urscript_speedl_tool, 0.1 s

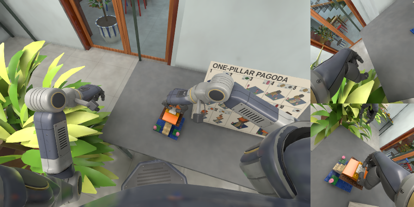R 81 517 274, 0 100 2, -92 -1 40, 7, tips 18 31 106, 18 62 107, 7 44 68, -10 42 60, -21 40 54. L -245 500 297, 1 100 2, -23 2 -97, 23, tips 15 -20 125, 15 -73 125, 6 -43 74, -10 -40 66, -22 -39 59. Base. Camera 643, 0 86 51, 100 0 0

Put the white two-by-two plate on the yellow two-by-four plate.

speedl(in_tool([-0.001, -0.003, 0.021, 0.00, 0.00, 0.00]), a=5) # right
rq_move(246) # right
set_thumb([0.000, 0.000, 0.000]) # right
set_index([0.000, 0.000, 0.000]) # right
set_middle([0.000, 0.000, 0.000]) # right
set_ring([0.000, 0.000, 0.000]) # right
set_little([0.000, 0.000, 0.000]) # right
speedl(in_tool([0.000, 0.000, 0.000, 0.00, 0.00, 0.00]), a=5) # left
rq_move(194) # left
set_thumb([0.000, 0.000, 0.000]) # left
set_index([0.000, 0.000, 0.000]) # left
set_middle([0.000, 0.000, 0.000]) # left
set_ring([0.000, 0.000, 0.000]) # left
set_little([0.000, 0.000, 0.000]) # left
set_base([0.000, 0.000, 0.00])
